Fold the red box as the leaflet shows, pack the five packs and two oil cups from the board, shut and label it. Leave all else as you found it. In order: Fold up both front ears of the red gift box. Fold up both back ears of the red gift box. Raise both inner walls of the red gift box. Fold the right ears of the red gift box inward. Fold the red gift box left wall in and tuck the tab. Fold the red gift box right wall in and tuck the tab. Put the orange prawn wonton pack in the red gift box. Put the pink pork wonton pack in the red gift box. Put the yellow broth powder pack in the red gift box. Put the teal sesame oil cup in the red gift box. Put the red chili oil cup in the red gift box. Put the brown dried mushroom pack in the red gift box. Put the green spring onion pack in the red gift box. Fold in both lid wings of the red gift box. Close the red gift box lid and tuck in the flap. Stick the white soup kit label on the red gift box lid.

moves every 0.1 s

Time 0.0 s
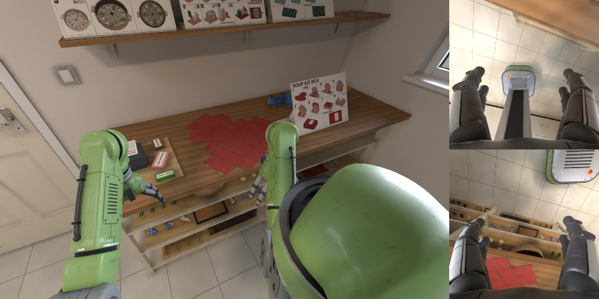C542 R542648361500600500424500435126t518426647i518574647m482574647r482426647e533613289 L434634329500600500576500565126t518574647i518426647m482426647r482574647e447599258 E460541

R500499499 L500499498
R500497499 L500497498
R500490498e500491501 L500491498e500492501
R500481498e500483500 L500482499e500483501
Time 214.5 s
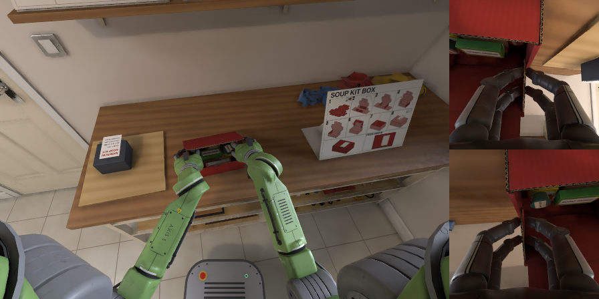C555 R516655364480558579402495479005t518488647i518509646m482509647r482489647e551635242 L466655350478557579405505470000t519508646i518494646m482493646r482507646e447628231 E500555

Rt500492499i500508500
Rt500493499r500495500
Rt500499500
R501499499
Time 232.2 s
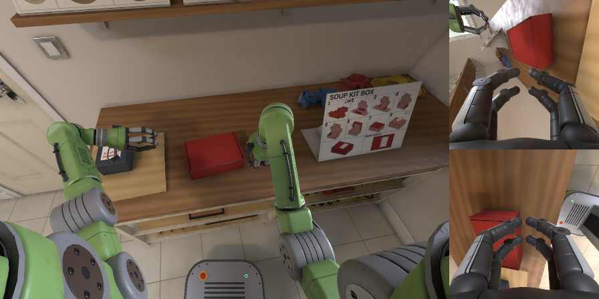C555 R532648342494598520525521406005t518490647i518510647m482510646r482490646e547623263 L431644356584545530451587507013t518515645i518486645m482486645r482515645e426608278 E500555

R558491486 L452494461485481490500t500503501e489499473
R549492488e507498494 L459495467487484492500e491499479
R537494491 L470496475490488494500
R522497495 L483497485494493496500
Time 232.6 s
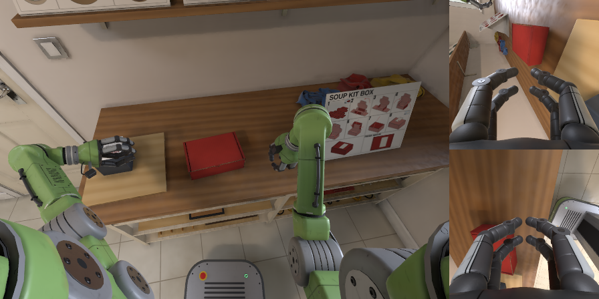C555 R549646338494598520525521405005t518490647i518510647m482510646r482490646e551623259 L416642345581543540461590483019t518518647i518482647m482482647r482518647e423607269 E500555

R510499498
R503500499
hold
hold
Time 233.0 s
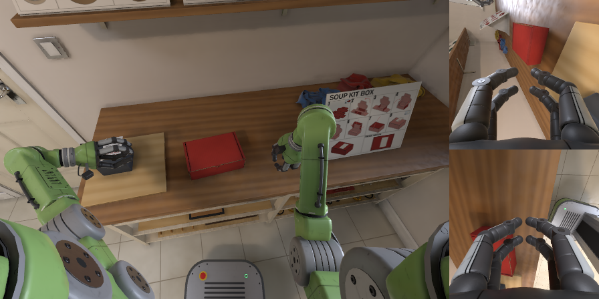C555 R551646338495598520525521405005t518490647i518510647m482510646r482490646e552623259 L415642344581542541462591481020t518518647i518482647m482482647r482518647e422606268 E500555

L500499498
hold
R501500499
hold
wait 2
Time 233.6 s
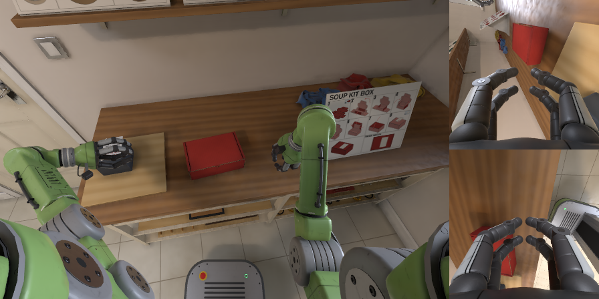C555 R551646338495598520525521405005t518490647i518510647m482510646r482490646e552623259 L415642344581542541462591481020t518518647i518482647m482482647r482518647e422606268 E500555

R500500499 B500502499
B499507497
B498516494
R499499499 B497525490
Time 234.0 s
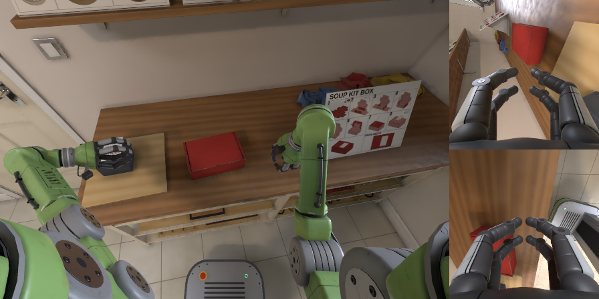C555 R550646338494598520525521405005t518490647i518510647m482510646r482490646e550623258 L414642344581543541462590481020t518518647i518482647m482482647r482518647e421606268 E500555

B496534487
B495542484
B495548482
B494553479
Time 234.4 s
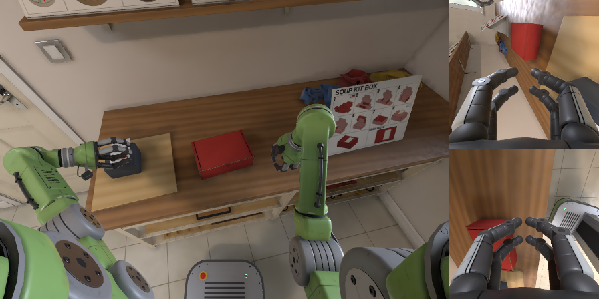C555 R550646338495598520525521405005t518490647i518510647m482510646r482490646e551623259 L415642344581542541462591482020t518518647i518482647m482482647r482518647e422606268 E500555

B494558477
B493562476
B494564475
B493565475
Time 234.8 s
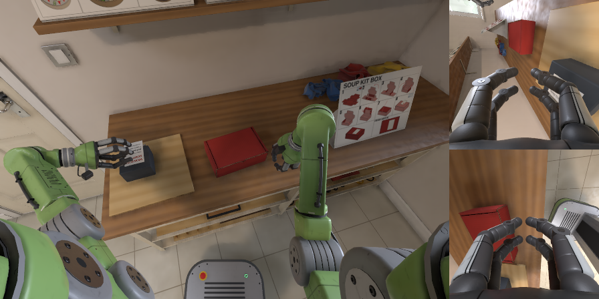C555 R550646338494598520525521405005t518490647i518510647m482510646r482490646e551623259 L415642344581542541462591481020t518518647i518482647m482482647r482518647e422606268 E500555

B493565475
B493563476
B494561476
B494557478
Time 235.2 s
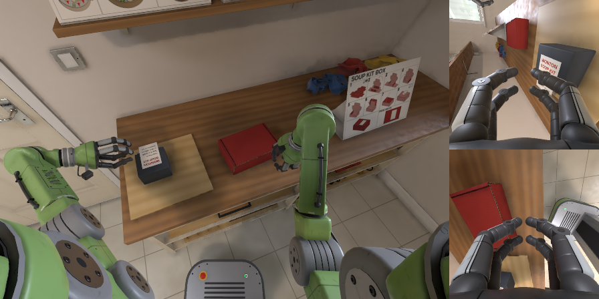C555 R551646338495598520525521405005t518490647i518510647m482510646r482490646e550623258 L415642344581542541462591482020t518518647i518482647m482482647r482518647e420606269 E500555

B494552480
B495545482
B496538485
B497531488
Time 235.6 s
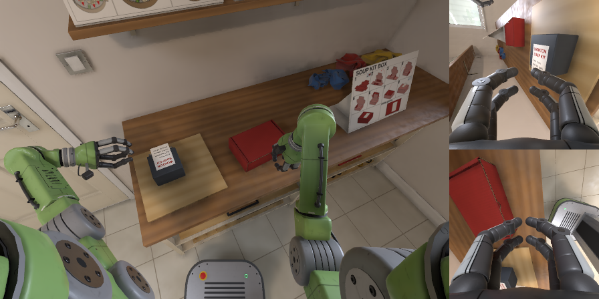C555 R551646338495598520525521405005t518490647i518510647m482510646r482490646e553623259 L416642344581542541462591482020t518518647i518482647m482482647r482518647e424606268 E500555

B497522492
B498513494
hold
hold
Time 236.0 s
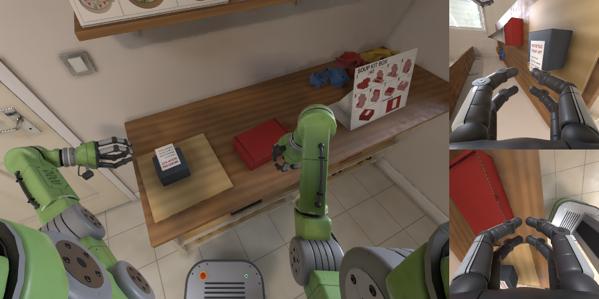C555 R552646338495598520525521405005t518490647i518510647m482510646r482490646e553623259 L416642344581542541462591482020t518518647i518482647m482482647r482518647e424606268 E500555

hold
hold
hold
hold
